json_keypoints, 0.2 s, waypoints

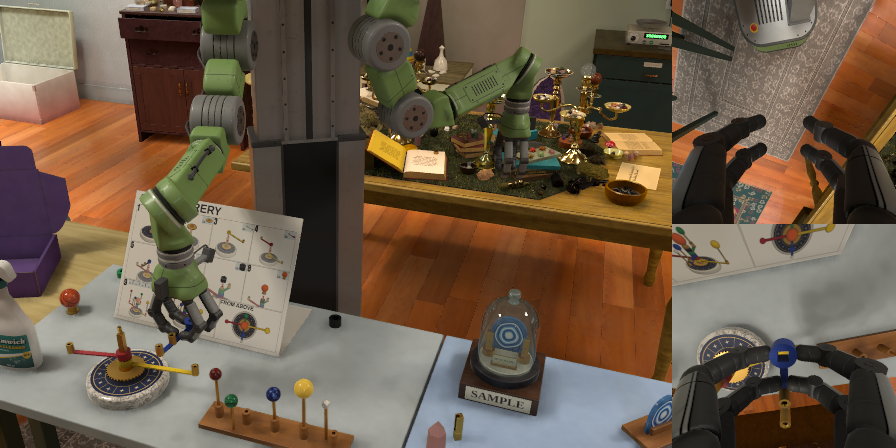R 429 -313 116, 1 1 -100, 65 76 1, 20, tips 18 -19 130, 18 18 130, -18 10 130, -18 -10 130. L 22 480 195, 0 0 -100, -98 18 0, 40, tips 18 28 147, 18 -28 147, -18 -28 147, -18 28 146. Base. Camera 1447 -259 847, -87 19 -46, 21 98 0
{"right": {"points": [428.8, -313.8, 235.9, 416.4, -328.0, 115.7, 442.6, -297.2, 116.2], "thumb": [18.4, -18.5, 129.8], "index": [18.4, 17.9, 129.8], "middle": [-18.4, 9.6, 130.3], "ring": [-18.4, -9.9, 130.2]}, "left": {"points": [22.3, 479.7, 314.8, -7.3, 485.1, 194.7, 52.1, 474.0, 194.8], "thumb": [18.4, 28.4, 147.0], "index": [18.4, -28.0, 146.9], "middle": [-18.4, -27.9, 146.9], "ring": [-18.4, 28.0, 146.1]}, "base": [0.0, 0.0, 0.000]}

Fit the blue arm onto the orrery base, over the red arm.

{"right": {"points": [431.3, -365.9, 255.8, 423.6, -376.1, 135.8, 437.7, -353.9, 135.9], "thumb": [18.4, -11.8, 126.1], "index": [18.4, 7.1, 124.7], "middle": [-18.4, -1.5, 123.2], "ring": [-18.4, 0.9, 123.2]}, "left": {"points": [21.7, 480.4, 314.6, -7.4, 485.5, 194.6, 51.0, 474.2, 194.6], "index": [18.4, -28.5, 146.2], "middle": [-18.4, -28.5, 146.2], "ring": [-18.4, 28.3, 146.2]}, "base": [0.0, 0.1, 0.000]}
